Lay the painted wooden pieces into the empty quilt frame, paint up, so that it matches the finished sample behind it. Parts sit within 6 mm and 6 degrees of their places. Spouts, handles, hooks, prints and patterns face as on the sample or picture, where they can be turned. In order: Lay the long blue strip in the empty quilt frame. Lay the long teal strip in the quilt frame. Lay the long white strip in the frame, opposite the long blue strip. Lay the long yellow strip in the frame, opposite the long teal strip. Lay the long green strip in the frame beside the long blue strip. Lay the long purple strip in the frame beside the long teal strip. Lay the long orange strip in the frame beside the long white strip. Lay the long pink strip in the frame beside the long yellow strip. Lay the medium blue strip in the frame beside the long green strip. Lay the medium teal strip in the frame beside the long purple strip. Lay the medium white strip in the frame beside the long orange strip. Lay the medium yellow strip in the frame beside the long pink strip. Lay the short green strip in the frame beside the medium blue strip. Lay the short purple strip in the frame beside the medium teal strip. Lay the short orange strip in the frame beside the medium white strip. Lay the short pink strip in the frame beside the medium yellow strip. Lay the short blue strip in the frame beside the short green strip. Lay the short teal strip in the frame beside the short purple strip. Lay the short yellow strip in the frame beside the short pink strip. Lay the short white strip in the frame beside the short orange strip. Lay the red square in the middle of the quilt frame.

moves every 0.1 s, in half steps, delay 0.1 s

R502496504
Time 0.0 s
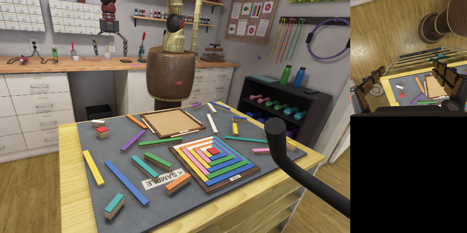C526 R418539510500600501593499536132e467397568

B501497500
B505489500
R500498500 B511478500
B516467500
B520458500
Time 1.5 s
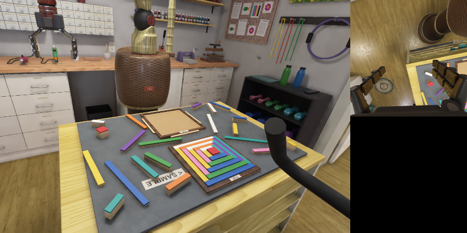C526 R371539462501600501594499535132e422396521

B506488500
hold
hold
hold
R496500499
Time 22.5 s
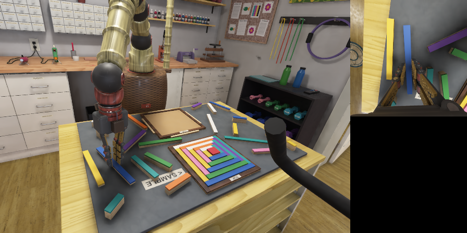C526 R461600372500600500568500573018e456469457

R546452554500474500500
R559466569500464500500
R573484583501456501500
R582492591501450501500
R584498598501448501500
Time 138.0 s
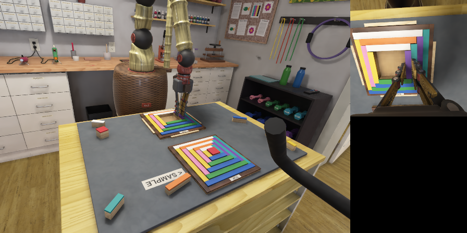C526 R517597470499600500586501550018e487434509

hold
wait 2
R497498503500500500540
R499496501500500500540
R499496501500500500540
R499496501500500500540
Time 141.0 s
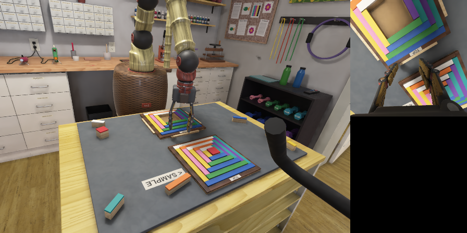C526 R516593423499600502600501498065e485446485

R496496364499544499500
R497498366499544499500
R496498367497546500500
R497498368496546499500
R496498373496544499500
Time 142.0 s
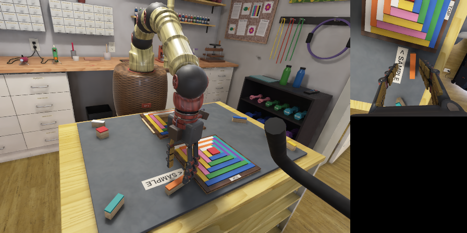C526 R515595357500600502571501430065e484490452

R498496496
hold
hold
hold
hold
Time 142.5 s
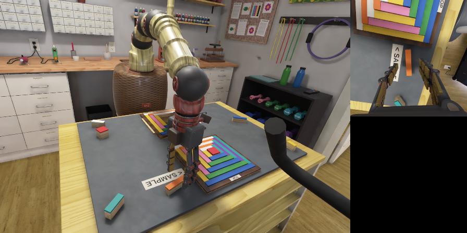C526 R515595354500600501569501427065e484494450

hold
R497496506
hold
R497496506
hold
hold
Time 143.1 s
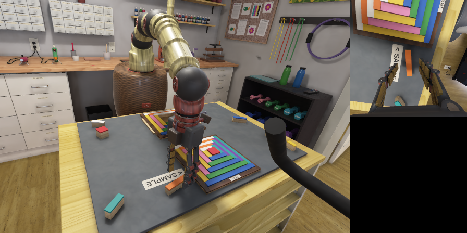C526 R515595355500600501569501428065e484494451

R497508503500500500460
R497518503500500500460
R497520506500500500460
R499510504
R499500504497500500460
R497496503499500499460
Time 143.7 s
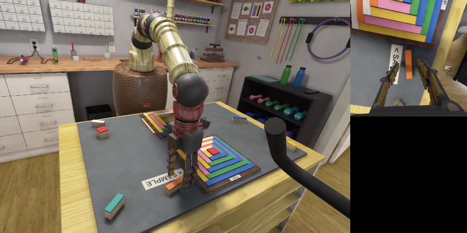C526 R515599354500600501569501428055e484496450

R496494504500500500466
R496496504
hold
hold
hold
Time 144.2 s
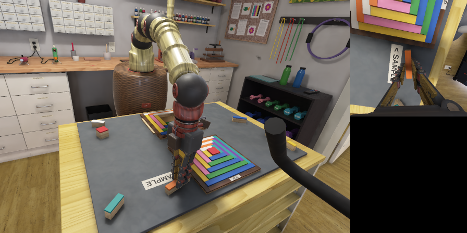C526 R515599354500600501569501428018e484496450

hold
hold
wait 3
R497486506
R496476513
R494458530499502499500
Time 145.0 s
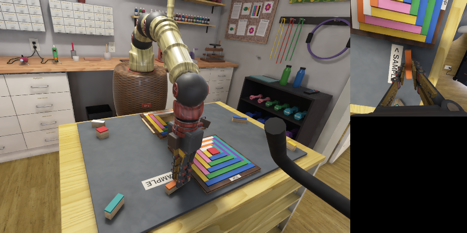C526 R515598355500600501569501428018e484496450

R492448550500504500500
R490450575500504500500
R485468598501506501500
R482484618501506501500
R483492629501506501500
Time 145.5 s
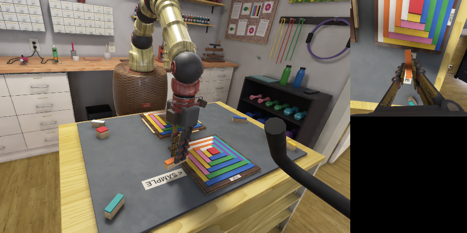C526 R513589373500600499566500425018e482471460

R482496636503508500500
R480496638503508500500
R479496639503508500500
R479498639501508501500
R480498638501508501500
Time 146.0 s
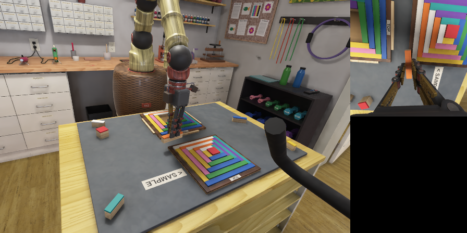C526 R508588408500600499561499420018e480448479

R480496638503508500500
R480496638503508500500
R479498636503508500500
R480498635504506501500
R480500632504506501500
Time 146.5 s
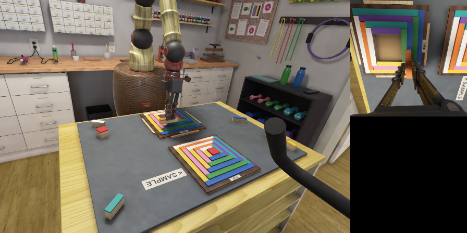C526 R503588445499600499555500416018e477434499

R484502617501506501500
R486502597500506500500
R489500567503504500500
R493500540503502500500
R496500516
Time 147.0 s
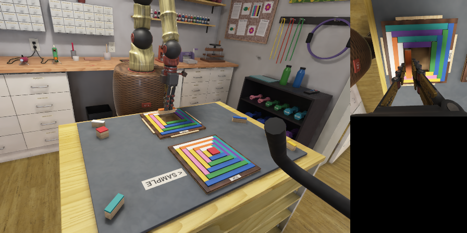C526 R499589470498600500551500414018e474428514

R497498506
hold
hold
hold
hold
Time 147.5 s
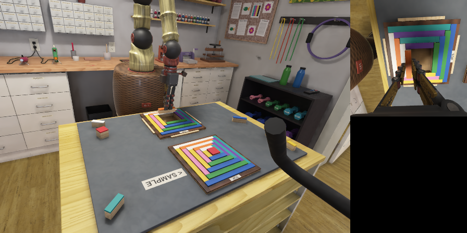C526 R499589471498600500551501414018e474427515

R497498500
R497498497
hold
hold
hold
R499506501
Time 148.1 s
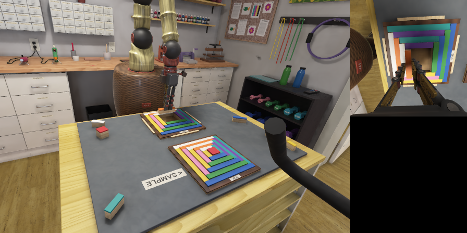C526 R499589471498600500551501414018e474427514

R499516499
R500514500
R504504501
R502502504501500499500
R497508503503500497500
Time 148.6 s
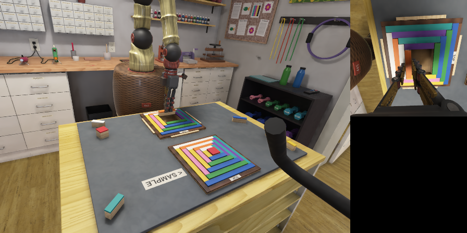C526 R500592471498600500551501414018e476429512

R494516500
R493520499
R493516502
R495510506499500499500
R495504506
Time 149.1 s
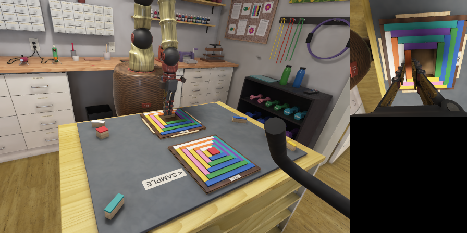C526 R499597471499600502551502414018e477432509

R496500504
R499500501
hold
hold
R499498501500500500540
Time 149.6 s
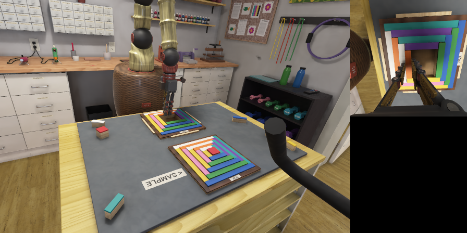C526 R499597471500600501551501414018e477432509

R499496501500500500540
R499496501500500500540
R496496502500500500540
R496496502500500500540
R499494501499500499533
R500492500
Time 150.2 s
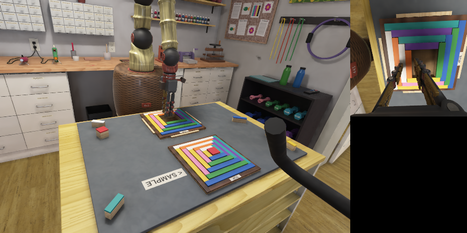C526 R499597471499600501551502414040e477432509

R506490500
R521484495500496500500
R545480490500490500500
R574482482500482500500
R600488476500478500500
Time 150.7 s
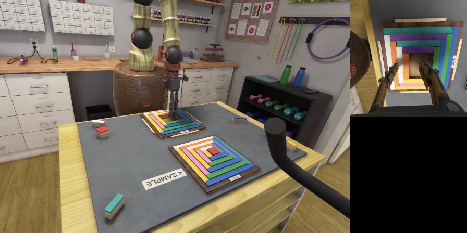C526 R504594470500600501554501416064e479431510

R619492469501474499500
R629496468501472499500
R633496466500472497500
R632496468500470497500
R631494469500470497500
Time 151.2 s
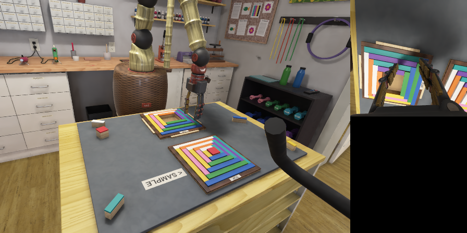C526 R536593462498600501572502430064e495438506

R632494468500472497500
R632496468498472496500
R633498466498470496500
R632496468500470497500
R632496468500470497500
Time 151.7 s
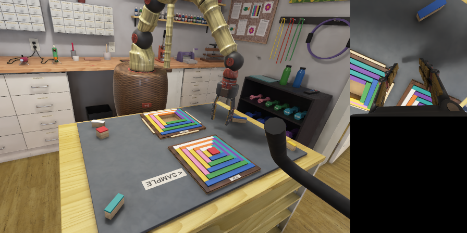C526 R571593453499600501588502452064e513450502

R632496468498472496500
R631496466498472496500
R625496469498472496500
R618500471499474499500
R604502474499476499500
